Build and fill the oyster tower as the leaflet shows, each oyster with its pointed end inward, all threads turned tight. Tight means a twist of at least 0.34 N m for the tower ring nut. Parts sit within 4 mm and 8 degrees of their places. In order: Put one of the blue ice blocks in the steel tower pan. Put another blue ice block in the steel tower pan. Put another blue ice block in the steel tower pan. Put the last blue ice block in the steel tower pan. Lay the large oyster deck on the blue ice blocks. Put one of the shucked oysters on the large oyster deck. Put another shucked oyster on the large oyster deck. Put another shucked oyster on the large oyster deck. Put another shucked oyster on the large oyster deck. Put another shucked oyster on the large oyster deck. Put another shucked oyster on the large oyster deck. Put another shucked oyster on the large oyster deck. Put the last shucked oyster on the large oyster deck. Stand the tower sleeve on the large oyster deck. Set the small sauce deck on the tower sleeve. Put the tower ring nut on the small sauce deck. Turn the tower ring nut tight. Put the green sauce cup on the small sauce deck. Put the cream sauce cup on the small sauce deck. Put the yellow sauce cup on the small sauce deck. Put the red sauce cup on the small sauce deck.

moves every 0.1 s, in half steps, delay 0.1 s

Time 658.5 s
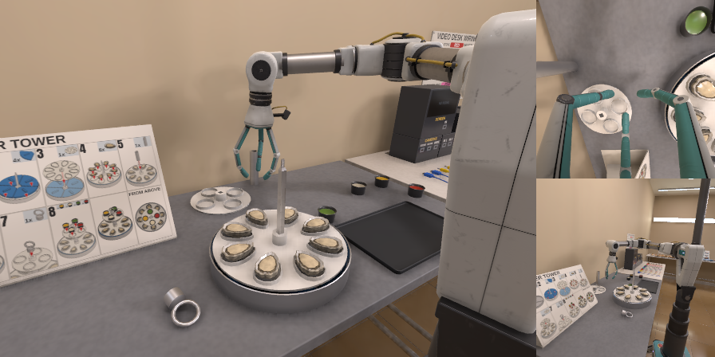C523 R497583451495600508489507401050t500469699i527516700m473515700e589503449

hold
hold
R500496498
R501486506500502500500
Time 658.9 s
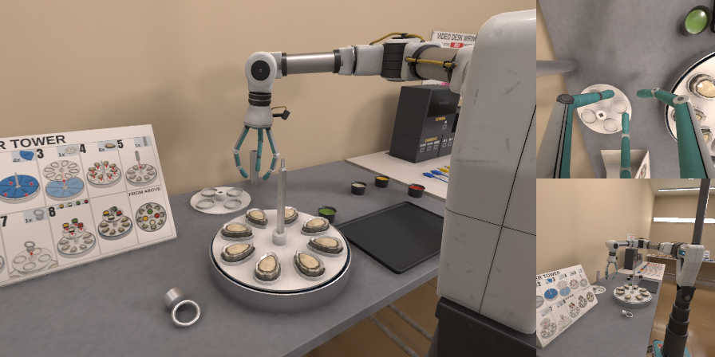C523 R497583450495600508489507401050t500469699i527516700m473515700e589503448

R500474518500506502500
R496466545502512502500
R495462571502516504500
R492466601504522504500
